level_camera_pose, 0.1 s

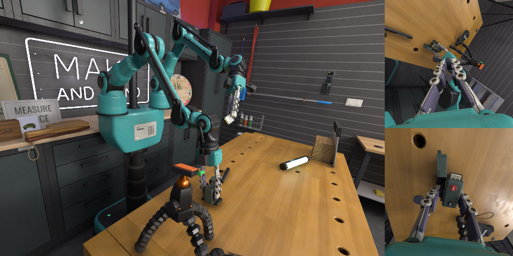R 101 396 546, 14 98 -10, 78 -17 -60, 42. L 168 125 670, -12 78 -62, 29 -57 -77, 12. Camera 450, 2 28 96, 100 -8 0
R525599386514598490578483440042 L542531417488578438529443423012

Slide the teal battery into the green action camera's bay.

R525600387514598490578482440070 L542531418488577438529443423000
